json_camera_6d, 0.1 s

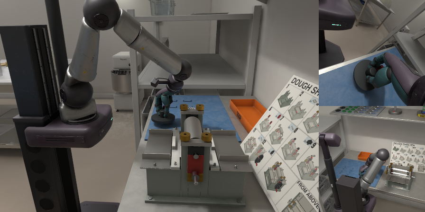R 17 33 1032, 2 94 34, -51 -28 82, 19, tips 15 29 124, 24 63 125, 6 63 125, -10 42 56, -22 42 51. Base. Camera 439, -2 -94 -34
{"arm": {"position": [0.017, 0.033, 1.032], "rotation": [-0.862, 0.189, -0.471, -0.507, -0.281, 0.815], "gripper": 0.019, "thumb": [0.015, 0.029, 0.124], "index": [0.024, 0.063, 0.125], "middle": [0.006, 0.063, 0.125], "ring": [-0.010, 0.042, 0.056], "little": [-0.022, 0.042, 0.051]}, "base": [0.000, 0.000, 0.000]}

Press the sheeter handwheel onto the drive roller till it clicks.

{"arm": {"position": [0.017, 0.033, 1.029], "rotation": [-0.862, 0.191, -0.469, -0.506, -0.284, 0.814], "gripper": 0.004, "thumb": [0.018, 0.056, 0.114], "index": [0.022, 0.048, 0.120], "middle": [0.005, 0.050, 0.119], "ring": [-0.010, 0.042, 0.057], "little": [-0.021, 0.042, 0.051]}, "base": [0.000, -0.042, 0.000]}
